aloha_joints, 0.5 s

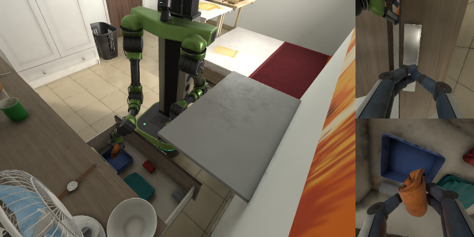R joints -33 18 88 -47 -101 -80, 574 -14 466, 27 1 -96, -29 95 -7, 17, tips 0 -18 145, 12 16 147, -12 15 147. L joints -3 -43 142 1 -77 -6, 361 194 513, 88 -12 -47, -46 7 -88, 0, tips 0 0 143, 12 -3 145, -12 -3 145. Torso joints 219. Base. Camera 939 610 1487, -61 -31 -73, -52 85 7
[-0.047, -0.746, 2.483, 0.026, -1.349, -0.097, 0.00, 0.000, 0.000, 0.143, 0.012, -0.003, 0.145, -0.012, -0.003, 0.145, -0.583, 0.318, 1.536, -0.827, -1.766, -1.399, 0.13, 0.000, -0.018, 0.145, 0.012, 0.016, 0.147, -0.012, 0.015, 0.147, 0.219, 0.000, 0.000, 0.000]

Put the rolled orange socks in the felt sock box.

[-0.048, -0.746, 2.483, 0.025, -1.349, -0.096, 0.00, 0.000, -0.015, 0.134, 0.012, 0.012, 0.138, -0.012, 0.009, 0.139, -0.527, 0.389, 1.331, -0.656, -1.848, -1.114, 0.12, 0.000, -0.017, 0.145, 0.012, 0.015, 0.147, -0.012, 0.015, 0.147, 0.219, 0.000, 0.000, -0.001]
